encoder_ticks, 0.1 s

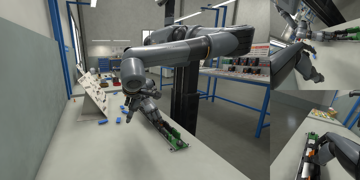R joints 29 9 -78 98 43 -45 12, 257 257 48, -34 21 -92, 24 96 13, 8, tips 17 30 123, 25 64 125, 6 44 69, -13 41 61. L joints 9 82 -18 104 125 -80 -114, 435 346 165, 21 -21 -95, 51 86 -7, 54, tips 17 1 123, 28 -94 125, 6 -44 75, -13 -40 66. Torso joints 789. Base. Camera 578 838 410, -30 -91 -27, -95 32 -3
2374,2145,1164,3158,2532,1531,2186,8,17,30,123,25,64,125,6,44,69,-13,41,61,2155,2979,1840,3228,3465,1141,751,54,17,1,123,28,-94,125,6,-44,75,-13,-40,66,789,0,0,2048

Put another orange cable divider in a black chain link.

2373,2142,1163,3152,2532,1534,2184,0,18,33,123,25,60,124,6,44,68,-13,41,61,2155,2978,1840,3227,3464,1140,751,54,17,1,123,27,-94,125,6,-44,75,-13,-40,67,789,0,0,2048
